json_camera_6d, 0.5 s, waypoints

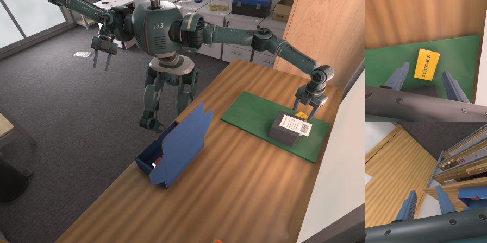R -381 -255 951, -23 97 9, 87 16 46, 40. L 561 -43 958, 6 68 73, 53 60 -60, 69. Base. Camera 1587, -6 -67 -74
{"right": {"position": [-0.381, -0.255, 0.951], "rotation": [-0.433, -0.180, 0.883, 0.872, 0.164, 0.461], "gripper": 0.040}, "left": {"position": [0.561, -0.043, 0.958], "rotation": [0.846, -0.421, 0.326, 0.530, 0.598, -0.602], "gripper": 0.069}, "base": [0.000, 0.000, 0.000]}

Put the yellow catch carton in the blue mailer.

{"right": {"position": [-0.381, -0.255, 0.951], "rotation": [-0.432, -0.180, 0.884, 0.873, 0.164, 0.460], "gripper": 0.040}, "left": {"position": [0.563, -0.020, 0.982], "rotation": [0.846, -0.421, 0.327, 0.530, 0.597, -0.602], "gripper": 0.069}, "base": [0.000, 0.000, 0.000]}
